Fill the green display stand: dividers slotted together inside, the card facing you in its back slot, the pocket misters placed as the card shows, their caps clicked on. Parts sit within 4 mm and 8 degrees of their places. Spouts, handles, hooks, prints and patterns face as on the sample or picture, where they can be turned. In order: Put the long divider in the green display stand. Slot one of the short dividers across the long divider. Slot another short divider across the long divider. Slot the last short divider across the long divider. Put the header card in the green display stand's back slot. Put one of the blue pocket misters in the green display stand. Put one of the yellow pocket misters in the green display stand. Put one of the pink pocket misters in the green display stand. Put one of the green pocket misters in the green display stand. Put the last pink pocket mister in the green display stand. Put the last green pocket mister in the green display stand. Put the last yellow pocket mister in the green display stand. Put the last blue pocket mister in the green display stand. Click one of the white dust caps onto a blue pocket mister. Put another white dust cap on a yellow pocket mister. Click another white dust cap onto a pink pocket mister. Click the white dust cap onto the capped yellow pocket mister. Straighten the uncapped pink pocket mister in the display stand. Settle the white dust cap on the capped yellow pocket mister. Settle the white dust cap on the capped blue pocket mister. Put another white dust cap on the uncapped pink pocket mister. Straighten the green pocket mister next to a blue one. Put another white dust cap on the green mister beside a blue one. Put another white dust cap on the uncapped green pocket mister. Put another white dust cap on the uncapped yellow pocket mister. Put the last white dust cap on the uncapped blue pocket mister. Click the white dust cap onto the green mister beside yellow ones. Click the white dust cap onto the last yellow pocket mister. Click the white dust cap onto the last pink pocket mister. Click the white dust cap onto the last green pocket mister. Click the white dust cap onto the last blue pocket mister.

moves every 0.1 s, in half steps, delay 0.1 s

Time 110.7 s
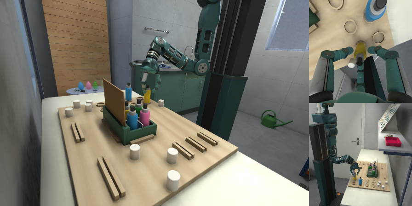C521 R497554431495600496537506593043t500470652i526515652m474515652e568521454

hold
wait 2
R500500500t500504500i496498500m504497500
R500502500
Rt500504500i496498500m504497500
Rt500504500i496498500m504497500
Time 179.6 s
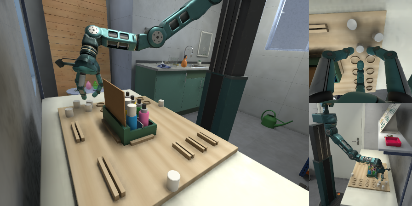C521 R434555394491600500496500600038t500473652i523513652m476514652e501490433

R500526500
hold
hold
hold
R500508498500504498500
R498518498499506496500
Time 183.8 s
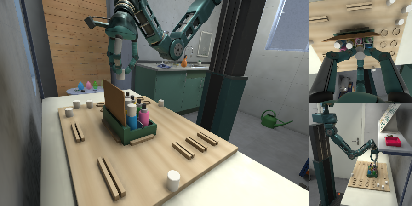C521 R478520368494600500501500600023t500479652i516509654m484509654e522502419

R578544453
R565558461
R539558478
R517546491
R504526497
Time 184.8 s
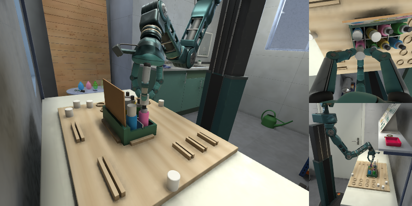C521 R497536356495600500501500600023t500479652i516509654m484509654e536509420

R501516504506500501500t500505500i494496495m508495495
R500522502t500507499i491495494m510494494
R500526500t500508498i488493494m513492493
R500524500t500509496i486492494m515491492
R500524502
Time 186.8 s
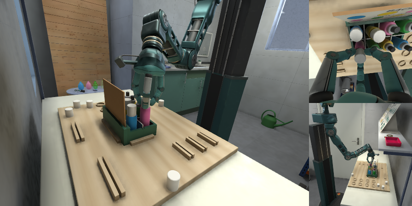C521 R498542357495600503501497600025t500479652i517510653m482510653e538511421

Rt500510497i487493494m509495496
hold
hold
Rt500501502i494496500m505497502
Rt500502502i491495500m508495501
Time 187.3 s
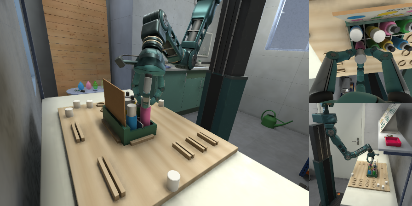C521 R498542357495600503501497600023t500480652i517510653m484510652e538510421

R500504502
R500510502498500502500t500506499i487493496m511494497
R500516502497500505500t500508496i485491492m512493493
R502516500495500505500t500510493i487493493m509495494
R502516500
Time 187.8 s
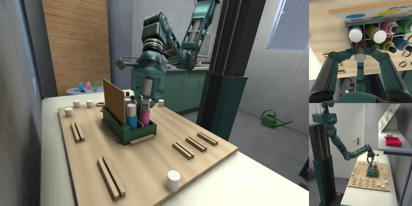C521 R498544358493600502501498600023t500478655i517510656m485509656e540511423

R500512500t500503498i497498497m502499497
R500506500t500504499i498499497m502499497
R500506500500500500500t500505499i497498496m503498496
Rt500507498i494497495m506496495
Rt500508498i490494494m508495495
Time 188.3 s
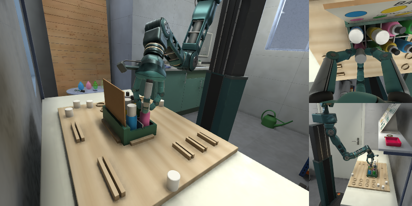C521 R498547357492600500501500600024t500479653i518510653m484509652e541512424

Rt500509498i487492494m511494496
Rt500504499i494496498m505497499
Rt500500499i500500501m499500500
Rt500499499i501501500
Rt500498499i502501499m498501499
Rt500498500i502501500m498501500
Rt500497500i503502500m497502500
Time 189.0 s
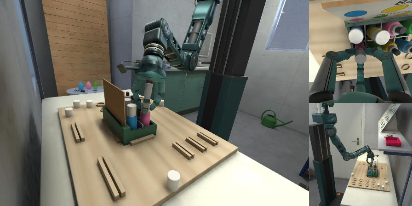C521 R498547357492600500501500600026t500478653i519511653m483510652e541512424

Rt500496500i504502500m495503500
hold
Rm497502501
hold
hold
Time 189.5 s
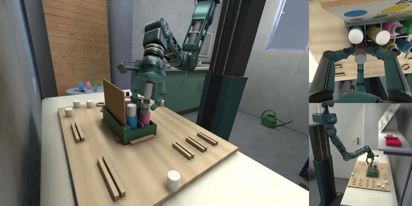C521 R498547357492600500501500600037t500473653i523513653m477513653e541512424

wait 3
R500490500
R500476500
R500464500
R498458500
R484462503500496498500
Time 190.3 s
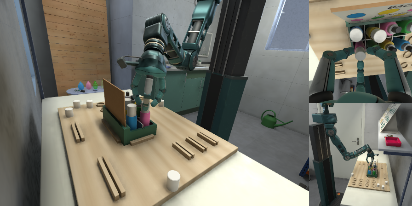C521 R498541357492600500501500600037t500473653i523513653m477513653e539511422

R462468506501492494500
R441480509501490492500
R429492511500488490500
R439504512501488492500
R462516506499492494500
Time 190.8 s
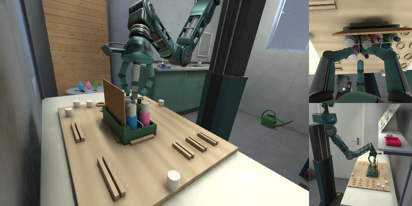C521 R485536359498600500493500600037t500473653i523513653m477513653e527505419

R484518503500496498500
hold
hold
hold
hold
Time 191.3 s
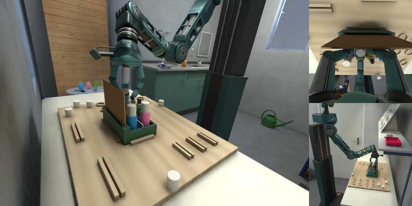C521 R482538360500600500490500599037t500473653i523513653m477513653e526504419

R500510500
R500518502
R500522502
R500520500
R500512500
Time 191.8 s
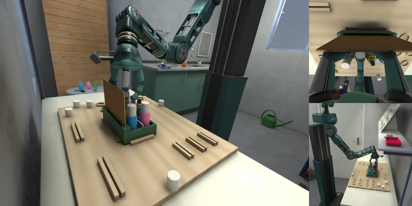C521 R482541360500600500490500599037t500473653i523513653m477513653e526505420

hold
hold
hold
Rt500507500i491495500m509495500
hold
Rt500506500i492495500
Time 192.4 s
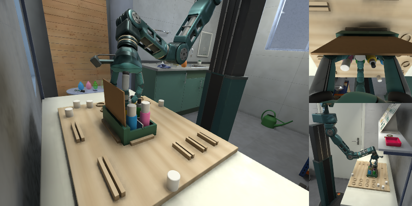C521 R482543360500600500490500599030t500476653i520511653m480511653e527505420

Rt500503500i494497499m505497499
Rt500505499i492495497m508495497
Rt500506498i489494496m511493496
Rt500508497i486492494m514492494
Rt500509496i485491493m515491493
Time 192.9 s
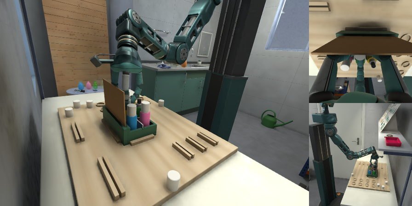C521 R482543360500600500490500599023t500479653i516509654m483510654e527505420

Rt500511495i484491491m517490491
Rt500512494i484491491
hold
hold
R500508500
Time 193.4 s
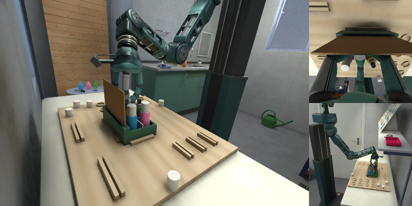C521 R482543360500600500490500599022t500479653i516509654m484509654e527505420

R500514500
R500518500
R502522500t500502500i497499499m503498498
R502516500502500498500t500503500i496498498m505497497
R502508500t500504500i494497497
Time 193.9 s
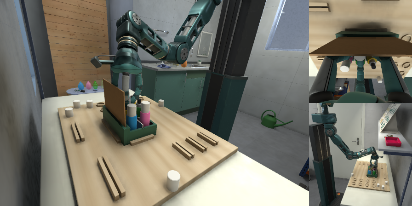C521 R482544360499600499490501599024t500478653i516509653m483510653e527505420

R500496498t500506499i491495496
R500490500t500508498i489494496
R500490502t500510496i487493495
hold
hold
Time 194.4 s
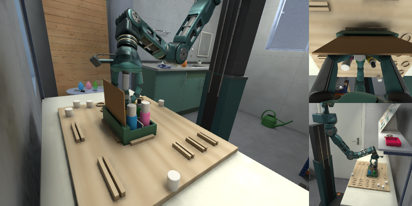C521 R482542360500600500490500599023t500479654i515509654m482510653e527505420

hold
R498492500500500498500t500502498i497498498
R498484500t500502497i496498497m506497497
R500488500500500498500t500504496i494497495
Rt500506496i492495494
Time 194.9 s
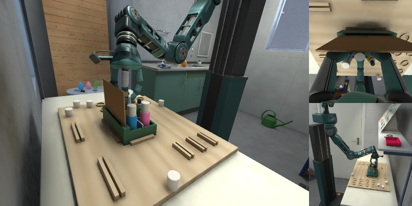C521 R482540360501600500490500599024t500478652i516509653m483510653e526504420

R500508502t500508497i490494495
R500520500t500510498i488493495
R500526500
R500526500
R500526500
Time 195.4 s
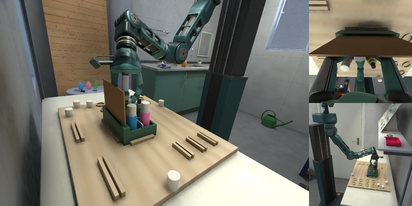C521 R482544360501600499490501599023t500480653i515509652m482510653e526505421

R502528502t500501500i498499501
R502528502t500502500i498499501
Ri497498501m506497497
R500502500t500505498i494497499
R500488500t500507497i492495497
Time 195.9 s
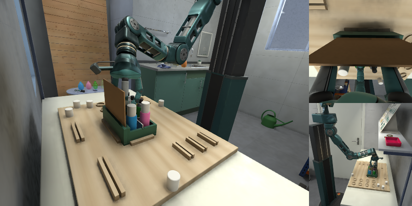C521 R482547360501600500490501599024t500478654i516509654m483510652e527505421

R500478500t500508496i490494495
R500472500
R500482500
Rt500502500i498499498
R500500500t500503500i497498496
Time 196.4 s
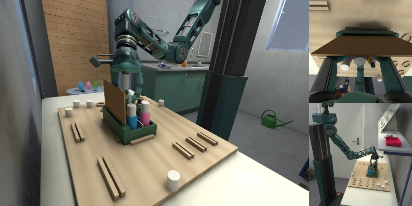C521 R482543360501600500490501599023t500479653i515509654m482510652e526505420

Rt500504499i497498495
Rt500507498i494497495
Rt500508497i492496495
R500506500502500502500t500510496i490494497
R500514500
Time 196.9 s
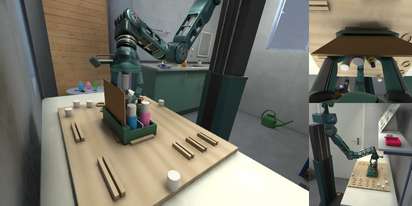C521 R482543361501600500490500599023t500479653i515509651m482510652e526505420

R500516500
R500514500
R500510500
R500508500
hold
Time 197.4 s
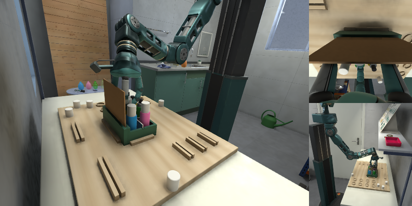C521 R482547360501600501490499599023t500479653i515509653m482511652e527505421

hold
hold
R502500500t500501500i499500500m503498499
Rt500499500m501500500
R502500500i501500500m499501500
Rt500499500i501501500m498501500
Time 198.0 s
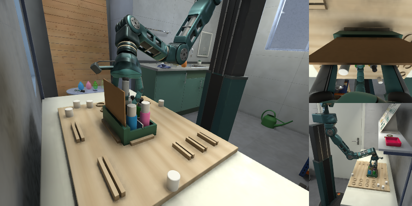C521 R482547360501600501490499599026t500478654i516509653m481511652e527505421

R500494500t500499499i502501499m498501499
R500488500t500497500i502501500m497502500
R500478500502500502500t500496499i505503499m496502500
R500468500m498501501
R502464498502500500500t500499499
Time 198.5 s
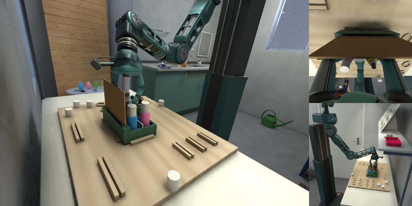C521 R482542360500600502490498599034t500474653i521512652m477513652e527505420

R502470500
R500482500
hold
hold
hold
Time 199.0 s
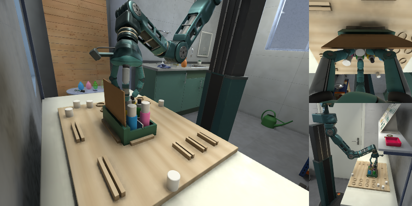C521 R482538360500600502490498599035t500474652i522513652m477513653e526503418

R500502500t500504500i496498500m505497500
R502502500
Rt500504500i496498500m505497499
Rt500504500i496498500m505497499
Rt500504500i496498500m505497500
Rt500504500i496498500
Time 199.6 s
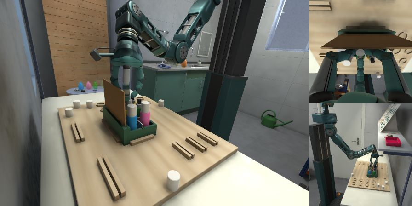C521 R483538360500600502490498599023t500479652i517510652m484509652e526504419

Rt500504500i496498500m504498500
Rt500504500i496498500m505497500
Rt500504500i496498500
Rt500504500i496498500m505497500
R500506500t500504500i496497500m505497500
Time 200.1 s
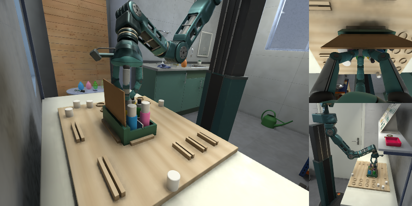C521 R483538360500600502490498599009t500486652i511507653m490506653e526504419

R500510500t500504500i496497500m505497500
R500514500t500504500i495497500m504497500
R500520500t500505500i495497500
R500528500t500505500m502499500
R500534500t500502499i498499499m502499499
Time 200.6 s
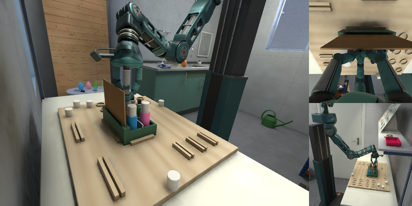C521 R483539360500600501490499599000t500491653i508505653m494503653e526504419

R500538500t500516491i480488486m521488486
R500540502t500529479i464479467m536479466
Rt500538468i456475449m544475448
R500534502t500536469
R500524502m543475450
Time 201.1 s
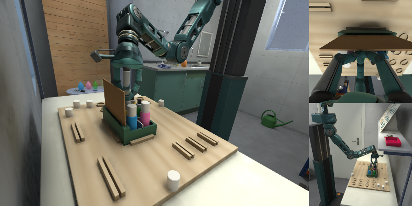C521 R482540360499600501490499599000t500494651i505503651m495503651e526504419

R500512502t500535470i458476451
R500498500
R500488500
R500486500m543475449
hold
